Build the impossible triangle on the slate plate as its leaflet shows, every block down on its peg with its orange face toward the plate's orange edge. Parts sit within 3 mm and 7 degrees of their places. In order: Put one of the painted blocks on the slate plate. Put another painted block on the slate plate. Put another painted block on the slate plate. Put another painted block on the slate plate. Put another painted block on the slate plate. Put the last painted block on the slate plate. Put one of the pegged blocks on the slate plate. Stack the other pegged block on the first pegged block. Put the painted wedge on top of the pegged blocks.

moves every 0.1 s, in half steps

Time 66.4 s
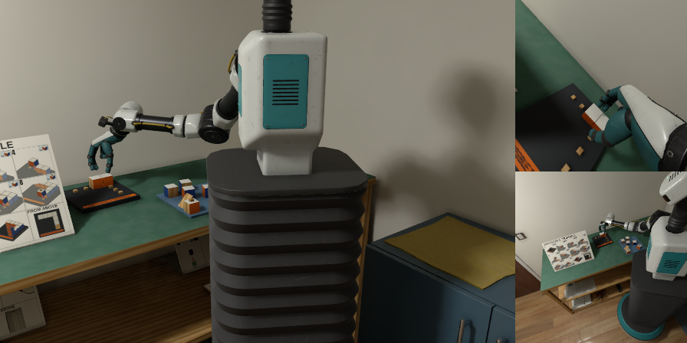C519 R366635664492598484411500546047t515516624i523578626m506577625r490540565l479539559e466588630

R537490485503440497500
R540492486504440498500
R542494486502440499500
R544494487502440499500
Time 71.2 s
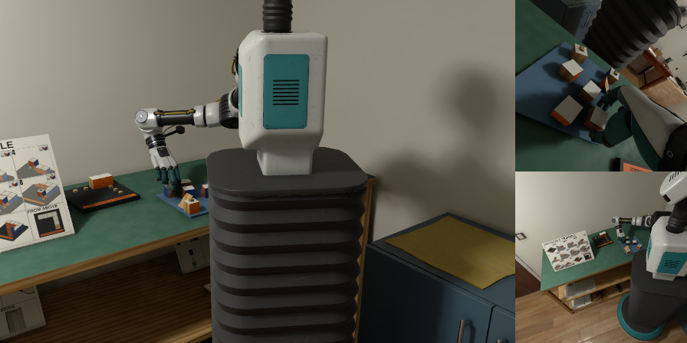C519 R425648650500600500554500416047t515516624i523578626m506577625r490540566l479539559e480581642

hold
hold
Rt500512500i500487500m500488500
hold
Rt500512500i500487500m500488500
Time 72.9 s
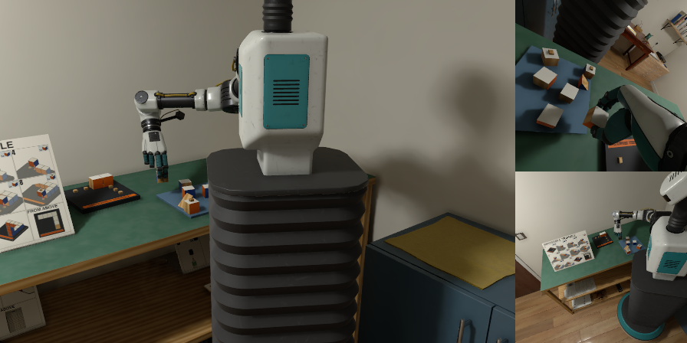C519 R417635650501600502523501403031t515523624i524569626m506569625r490541558l479540553e481570648

R445490499503560501500r500501498l500501498
R445490500503560501500
R445490499501560502500
R445490500503560501500t502519495r499502499l500501500
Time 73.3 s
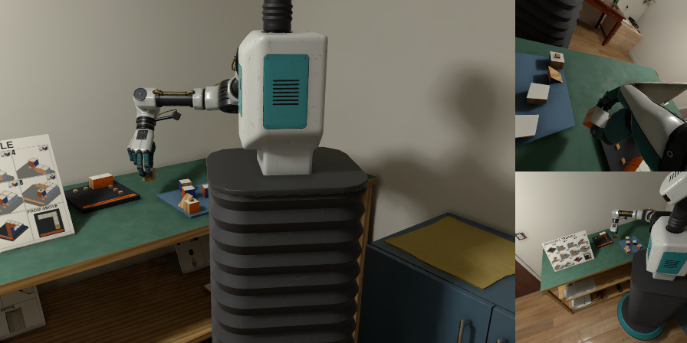C519 R406634650502600502483503402031t515523624i524569626m506569625r490541556l478541551e480570648

R444490501503558501500
R444490501503558501500
R446490502501558502500
R446492502501560502500
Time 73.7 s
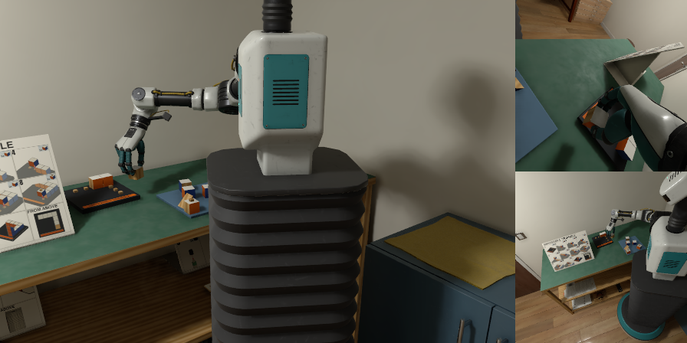C519 R395632651503600502446504416031t515523624i524569626m506569625r490543556l478542551e479571648

R447492504503560501500
R447494504502560499500
R448492506502560499500
R449494503501560502500
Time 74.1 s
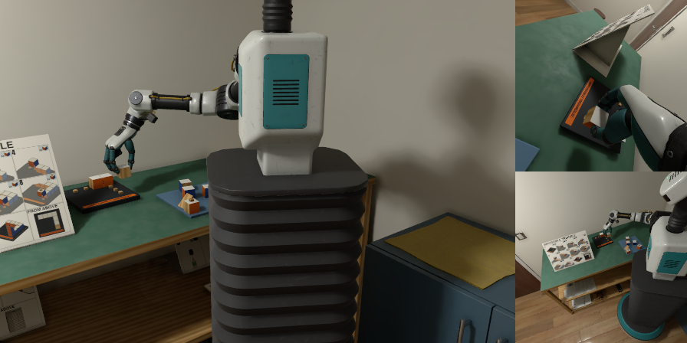C519 R385631652505600501418504444031t515523624i524569626m506569625r490543556l478542551e477575645

R450494505502560504500
R452496506501558502500
R450494507503560501500
R453496508503560501500
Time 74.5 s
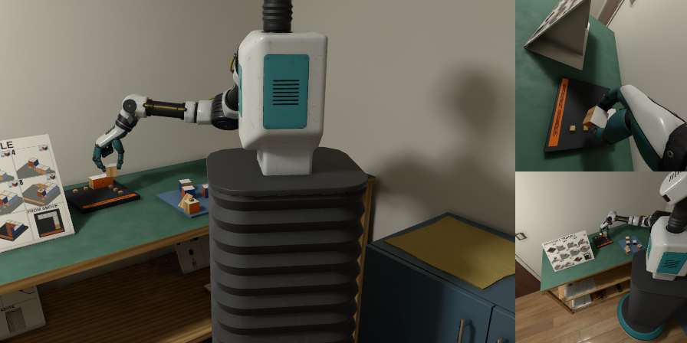C519 R375631654504600500402504480031t515523624i524569626m506569625r490543556l478542551e473582639

R455498507503560503500
R458500508503558503500
R456502509503558501500
R457504511503560501500
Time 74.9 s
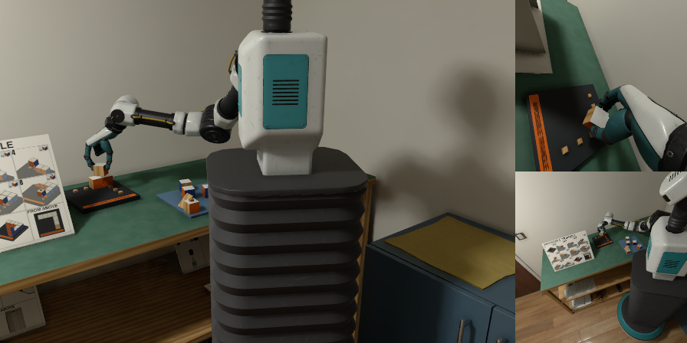C519 R366631656502600499402502520031t515523624i524569626m506569625r490543556l478542551e465589629

R457506513503560501500
R459506512503560501500
R461506511503560501500
R464506508503556501500
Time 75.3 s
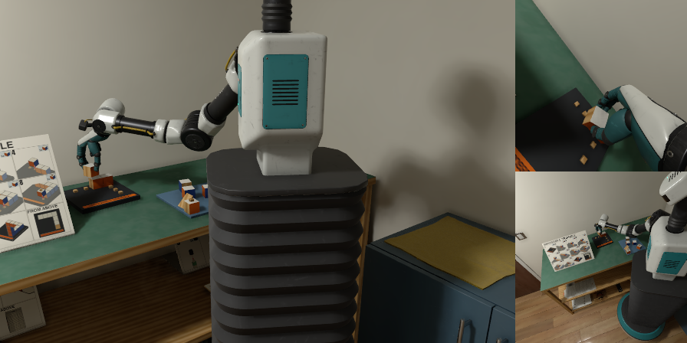C519 R358633658501600499415501552031t515523624i524569626m506569625r490543556l478542551e452591617

R471504504504546500500
R478500501504534500500
R488498499504522498500t503519495
R495498498502512499500
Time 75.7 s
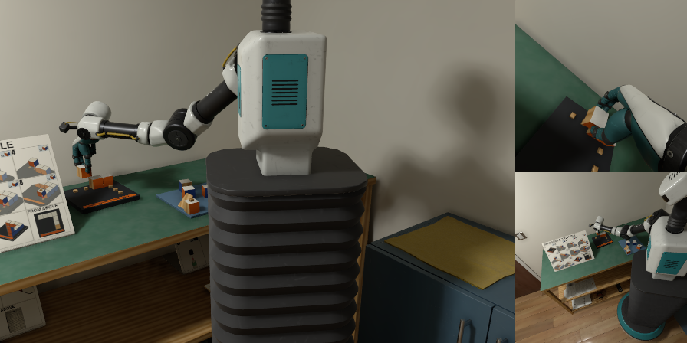C519 R352634660500600500433500574031t515523624i524569626m506569625r490543556l478542551e443587609

hold
hold
hold
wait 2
R504496498500502500500
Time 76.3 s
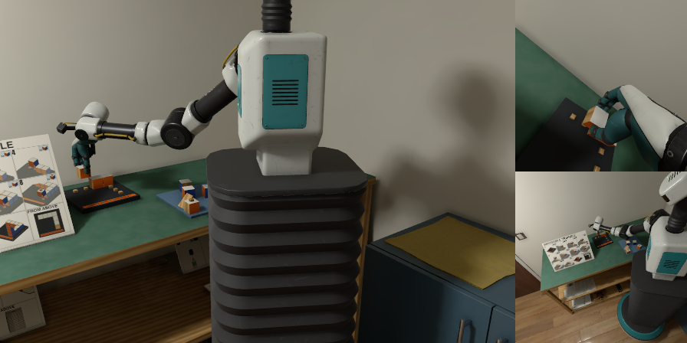C519 R351634660501600500436500577031t516523624i524569626m506569625r490543556l478542551e442587609

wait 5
R504494498
hold
R504494498
R504494498
hold
hold
R503504497500498500500
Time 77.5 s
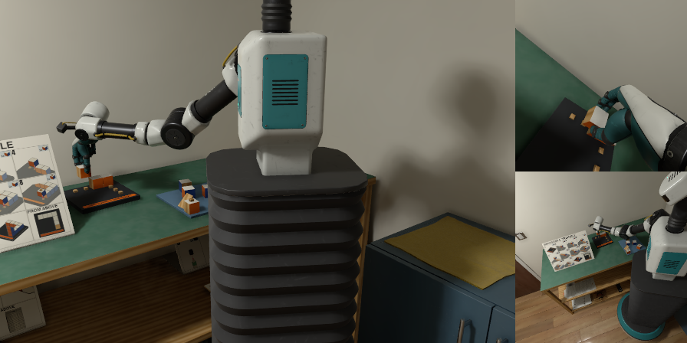C519 R351634660501600500437500577031t516523624i524569626m506569625r490543556l478542551e442587609

R500512496500496500500
R502522495
R501524497t501519495
R506526499
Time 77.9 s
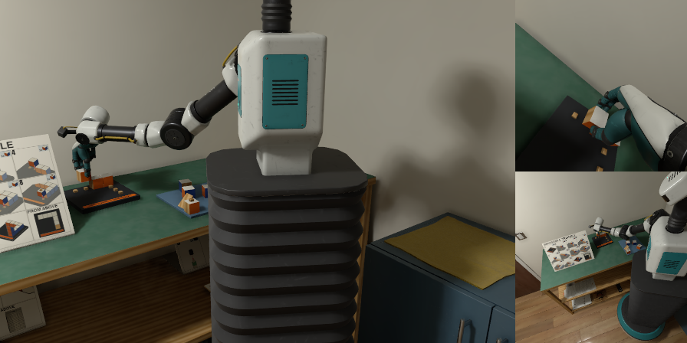C519 R351638659501600500435501576031t516523624i524569626m506569625r490543556l478542551e441587608

R506522499
R506518499
R504512498
R502508499
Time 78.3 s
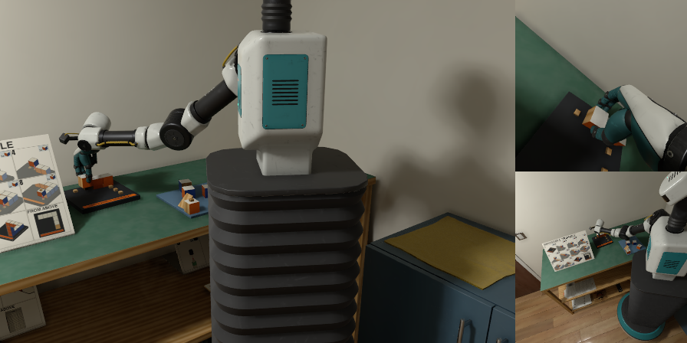C519 R352643660501600500435501576031t515523624i524569626m506569625r490543556l478542551e441587607

R502506499
R504506498
R504506498
R504508498
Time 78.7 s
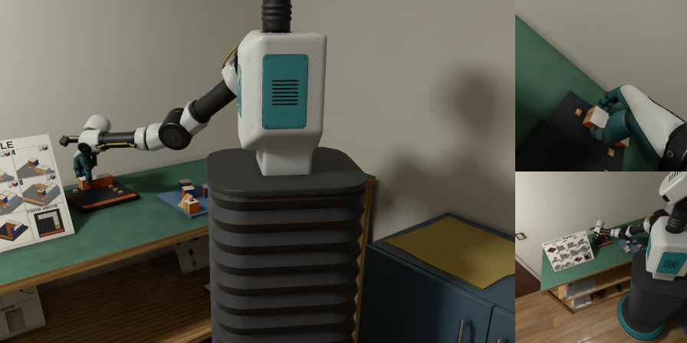C519 R352645660501600500435500576031t515523624i524569626m506569625r490543556l478542551e440586607

R504506498
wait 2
R504498498t501514497i499492498m500494498
Rt500505499i499497499m500498499
Rt500499500i500501500m500501500
Rt500497500i500503500m500503500
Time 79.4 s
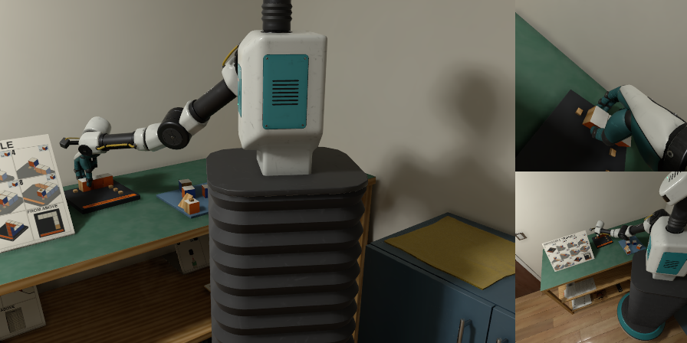C519 R352646660501600500435500576033t515522624i524570626m506570625r490543556l478542551e440586606

Rt500495500i500505500m500505500
R503496497t500494500i500508500m500507500r500498504l501498503
Rt500497500i500505500m500505500r500499504l500499503
Rr500498507l500499504
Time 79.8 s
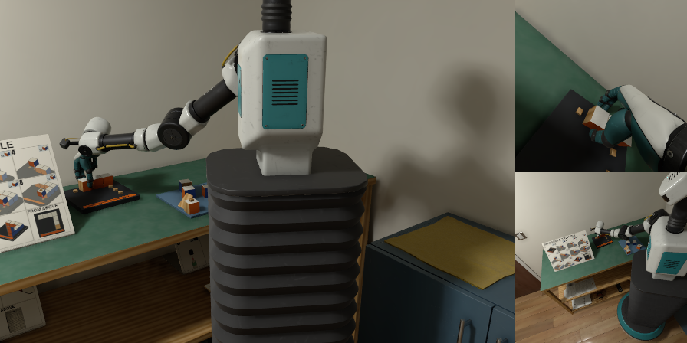C519 R352647660501600500435500576045t515516624i524577626m506577625r490541559l478541553e440586606

R504492498r500500504l500499502
R504480498r500500504l501498504
R504464500500498500500r500500502
R510448502500490500500r500500502l501499503
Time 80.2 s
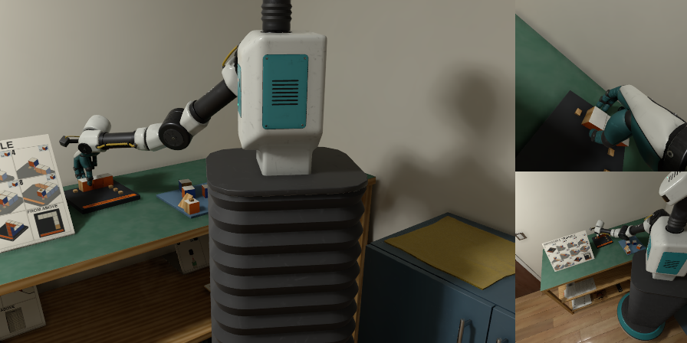C519 R352644660501600500435500576045t515517624i524577626m506577625r490541564l479539557e441587607

R520442504497478499500r500500502
R532454503496462500500
R541470503496450500500r500499501l500500501
R547484501495442498500
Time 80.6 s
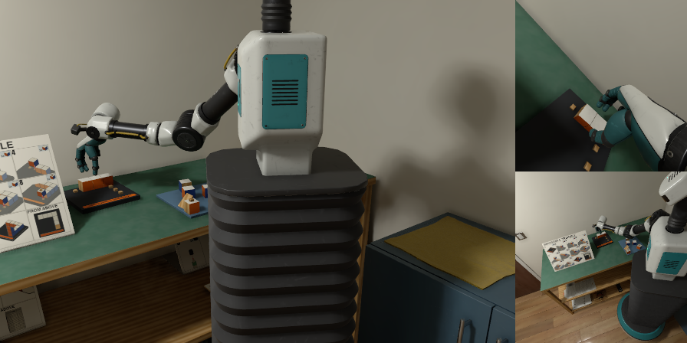C519 R357636661501600499420502560045t515517624i524577626m506577625r490541566l479539559e451590616

R547488501493440499500
R548492500493440499500
R551494501493440499500
R553494500493440499500
